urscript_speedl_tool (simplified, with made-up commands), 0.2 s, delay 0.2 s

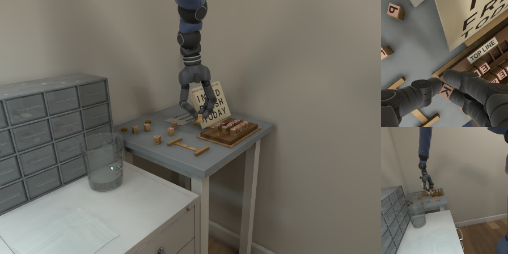R 30 315 957, 13 99 5, 97 -14 19, 4, tips 0 -15 176, 15 7 175, -15 16 179. Base. Camera 409, 0 36 93, 100 1 0

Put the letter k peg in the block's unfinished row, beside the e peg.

speedl(in_tool([0.124, 0.140, 0.057, -0.17, -0.03, 0.43]), a=5)
rq_move(255)
set_thumb([0.000, 0.000, 0.000])
set_index([0.000, 0.000, 0.000])
set_middle([0.000, 0.000, 0.000])
set_base([0.000, 0.000, 0.00])
